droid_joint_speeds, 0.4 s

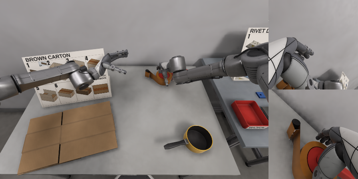R joints 73 42 -112 77 33 -27 91, 762 -191 819, 0 0 -100, 98 18 0, 104, tips 7 -28 125, 25 129 125, 7 129 125, -11 130 121. L joints 51 53 -70 86 -133 -27 -72, 649 48 1051, -3 -100 2, -99 3 -15, 104, tips 9 10 133, 25 -112 135, 7 -113 135, -11 -113 131. Torso joints 793. Base. Head 0 52. Camera 132 0 1484, 62 0 -79, 0 -100 0

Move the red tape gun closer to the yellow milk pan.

[-0.04, -0.02, 0.02, -0.05, -0.02, 0.01, 0.00, 0.00, -0.003, 0.010, 0.003, 0.000, -0.008, 0.002, 0.000, -0.005, 0.000, 0.000, -0.009, 0.007, 0.00, 0.00, 0.00, 0.00, 0.00, 0.00, 0.00, 0.00, 0.000, 0.000, 0.000, 0.000, 0.000, 0.000, 0.000, 0.000, 0.000, 0.000, 0.000, 0.000, 0.000, 0.000, 0.000, 0.000, 0.00, 0.00]
